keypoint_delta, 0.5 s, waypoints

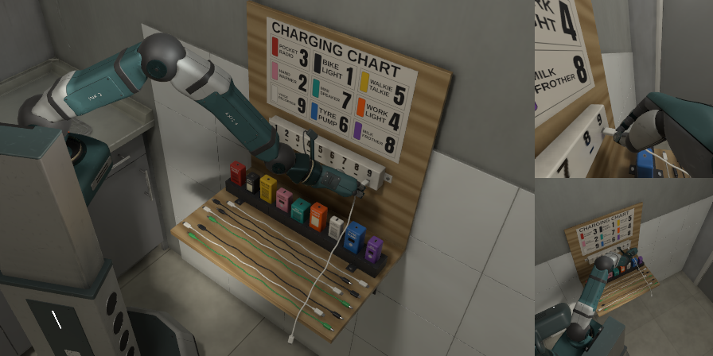R 231 927 983, 59 66 47, 68 -8 -73, 0, tips 15 41 123, 17 52 124, 6 44 66. Base. Camera 1989, 0 67 74, 100 0 0

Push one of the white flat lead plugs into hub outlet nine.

R503496504501500501501500501t501513495i503486494m500501497 B500500500
